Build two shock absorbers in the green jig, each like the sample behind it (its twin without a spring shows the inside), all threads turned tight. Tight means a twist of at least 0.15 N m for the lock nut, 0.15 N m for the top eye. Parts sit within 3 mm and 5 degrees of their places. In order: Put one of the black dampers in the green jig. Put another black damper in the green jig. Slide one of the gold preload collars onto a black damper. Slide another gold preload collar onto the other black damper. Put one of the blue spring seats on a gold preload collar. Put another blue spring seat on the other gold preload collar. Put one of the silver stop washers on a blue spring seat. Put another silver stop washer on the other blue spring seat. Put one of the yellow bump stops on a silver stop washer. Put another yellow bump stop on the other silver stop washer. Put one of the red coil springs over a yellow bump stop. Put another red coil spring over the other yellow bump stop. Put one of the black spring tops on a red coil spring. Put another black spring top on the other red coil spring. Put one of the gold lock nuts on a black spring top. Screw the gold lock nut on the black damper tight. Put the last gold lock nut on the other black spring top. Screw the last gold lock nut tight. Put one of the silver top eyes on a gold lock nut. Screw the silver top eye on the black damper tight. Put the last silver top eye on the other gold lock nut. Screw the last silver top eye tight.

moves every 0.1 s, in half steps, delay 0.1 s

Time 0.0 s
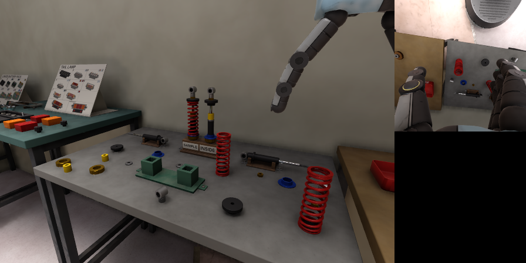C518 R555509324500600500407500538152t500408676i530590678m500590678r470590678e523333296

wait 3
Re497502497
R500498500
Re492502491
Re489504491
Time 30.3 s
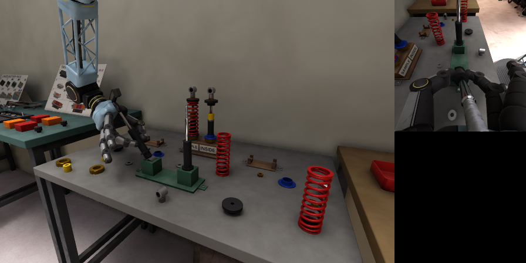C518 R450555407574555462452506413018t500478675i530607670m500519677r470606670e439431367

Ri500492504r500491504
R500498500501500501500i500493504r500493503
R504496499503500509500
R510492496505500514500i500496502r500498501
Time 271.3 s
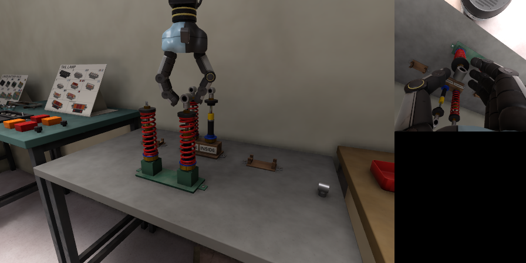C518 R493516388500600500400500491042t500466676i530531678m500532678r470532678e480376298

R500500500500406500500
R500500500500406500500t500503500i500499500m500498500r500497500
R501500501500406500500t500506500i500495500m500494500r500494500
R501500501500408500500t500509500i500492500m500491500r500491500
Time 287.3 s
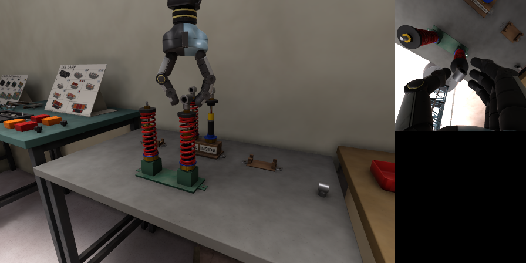C518 R493517388500600501599500513043t500466676i530531678m500532678r470531678e454373308

R499500501499412501500
R500500500499412501500
R501500501500410500500
R500498500500410500500
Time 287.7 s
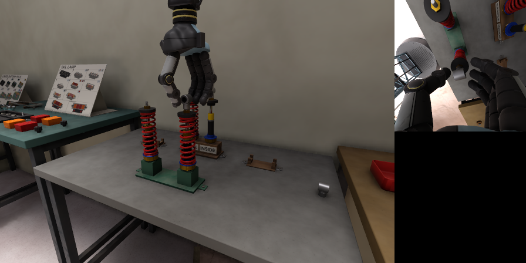C518 R493517388500600500570500572043t500466676i530531678m500532678r470531678e459373306

R500500500500410500500e530502488
R500500500500412500500
R500500500499412501500
R497500500499410501500
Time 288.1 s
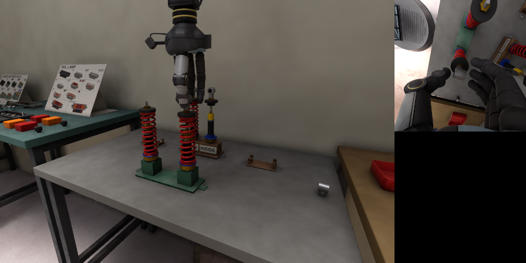C518 R493517388500600501510499600043t500466676i530531678m500532678r470531678e465373303

R500500500500410500500
R500500500500410500500
R499498499500408500500
R500500500500406500500
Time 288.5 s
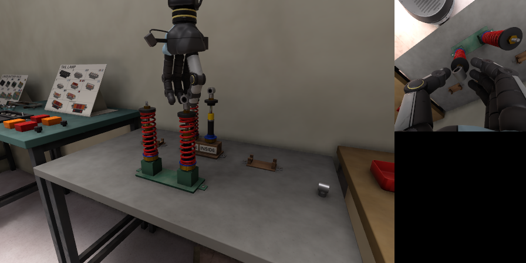C518 R493517388500600500444500583043t500466676i530531678m500532678r470531678e470374302

R500500500500406500500
R500500500499406499500
R499500499499406499500
R499500499499406501500
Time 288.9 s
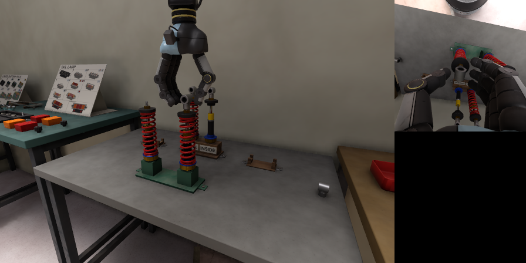C518 R493517388501600500404501527043t500466676i530531678m500532678r470531678e476375299

R501500499499406501500
R503500500500406500500
R500500500500406500500
R500500500500408500500t500504500i500497500m500496500r500497500e544514486
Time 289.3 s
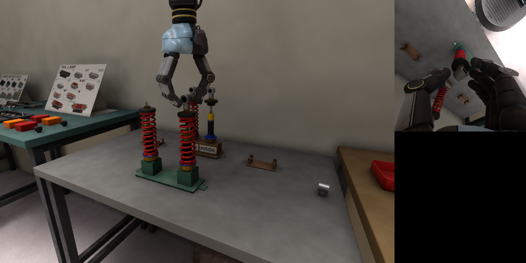C518 R493517388500600500410500457043t500466676i530531678m500532678r470531678e483377297

R501500501500408500500t500507500i500493500m500493500r500493500
R501500501500418500500t500510500i500490500m500490500r500490500
R501500501500452500500t500512500i500489500m500489500r500489500
Rt500505500i500497500m500497500r500497500
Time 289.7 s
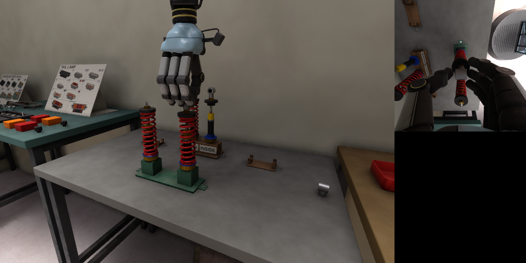C518 R493517388500600500452500412028t500473676i530524678m500524678r470524678e492380294

Rt500503499m500498499
Rt500506497i500499499m500497498r500499499
Rt500511495i500495498m500493497r500496498
R500498500500512500500
R501498501500548500500t500511496i500494498m500490497r500494498
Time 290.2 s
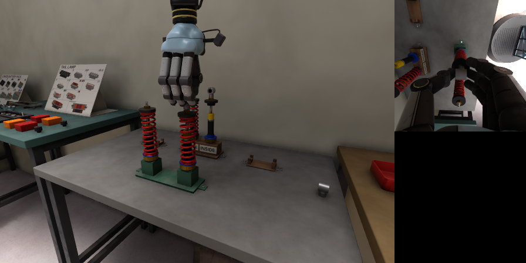C518 R493517388500600500454500411020t500479675i530520677m500523678r470520677e493380294

R501500501500580500500t500509497i500496499m500489497r500496499
R503500500500592500500
R503498497500594500500m500488497r500498500
R500500497500596500500i500499500m500487496
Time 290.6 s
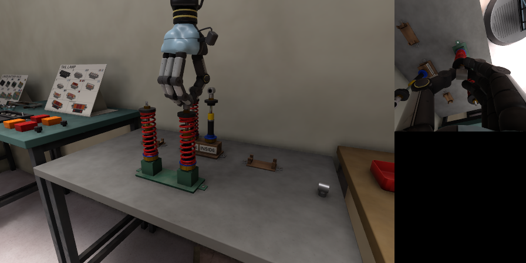C518 R493517388500600500417500444019t500481674i530514676m500524678r470515675e487378296

R500500497501596499500
R500500497501594499500
R500500497500594500500
R499500499500594500500
